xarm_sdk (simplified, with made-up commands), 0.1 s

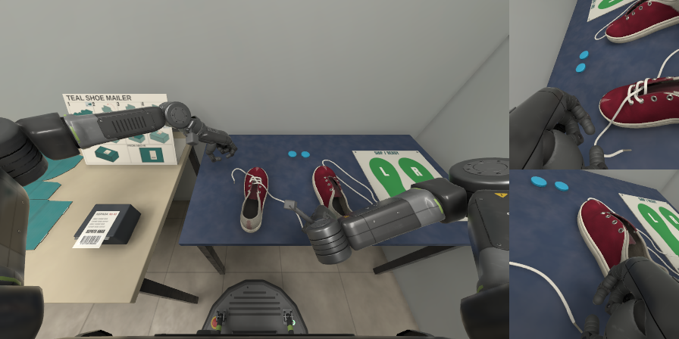R 334 -180 58, 15 15 -98, 74 -67 1, 5, tips 17 32 106, 18 61 108, 7 43 74, -10 40 66, -21 39 59. L 533 111 159, -8 -4 -100, -46 89 0, 6, tips 17 -32 107, 18 -62 108, 6 -43 74, -10 -40 66, -21 -39 60. Base. Head 0 46. Camera 100 0 602, 66 0 -76, 0 -100 0
right.set_servo_cartesian([334.3, -179.7, 57.8, 179.5, -12.1, 48.1])
right.set_gripper_position(45)
right.move_thumb(17.3, 32.3, 106.3)
right.move_index(18.0, 61.3, 107.7)
right.move_middle(6.5, 43.4, 73.7)
right.move_ring(-10.0, 40.4, 65.7)
right.move_little(-21.3, 39.3, 59.3)
left.set_servo_cartesian([532.8, 111.1, 158.7, 179.9, -5.0, -152.3])
left.set_gripper_position(51)
left.move_thumb(17.4, -31.8, 106.8)
left.move_index(17.8, -62.2, 108.2)
left.move_middle(5.9, -43.0, 73.9)
left.move_ring(-9.8, -40.3, 66.1)
left.move_little(-21.4, -39.3, 59.8)
base.move(0.0, 0.0, 0.0)
head.move(0.0, 45.8)

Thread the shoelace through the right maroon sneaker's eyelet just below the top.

right.set_servo_cartesian([348.8, -177.5, 67.9, 178.8, -12.0, 58.2])
right.set_gripper_position(42)
right.move_thumb(17.4, 32.6, 106.7)
right.move_index(17.9, 61.3, 107.6)
right.move_middle(6.6, 43.2, 73.4)
right.move_ring(-10.0, 40.3, 65.7)
right.move_little(-21.0, 39.3, 59.3)
left.set_servo_cartesian([532.7, 110.8, 158.7, 179.8, -5.0, -152.3])
left.set_gripper_position(50)
left.move_thumb(17.4, -31.7, 106.9)
left.move_index(17.7, -61.5, 108.0)
left.move_middle(5.8, -43.2, 74.2)
left.move_ring(-9.9, -40.3, 65.5)
left.move_little(-21.1, -39.3, 59.9)
base.move(-0.1, 0.1, 0.0)
